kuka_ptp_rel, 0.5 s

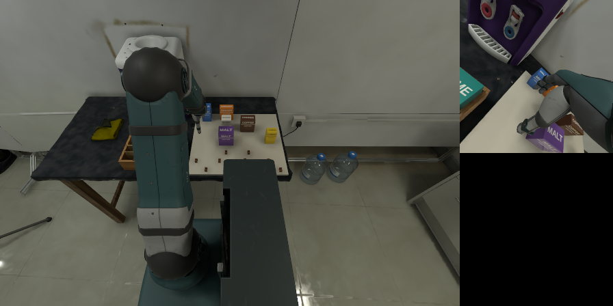R joints 90 28 110 4 0, 78 -569 902, 0 0 -100, 0 -100 0, 83, tips 15 -2 125, 24 96 126, 6 96 126. Torso joints 588. Base. Head -90 52. Camera -60 98 1533, 0 -61 -79, -100 0 0

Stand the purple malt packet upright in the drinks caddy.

PTP_REL {A1 -0.18, A2 0.01, A3 0.00, A4 -0.01, A5 0.08}
GRIP(83.5)
SET_base({forward -106.3, left 0.0, turn_left 0.00})
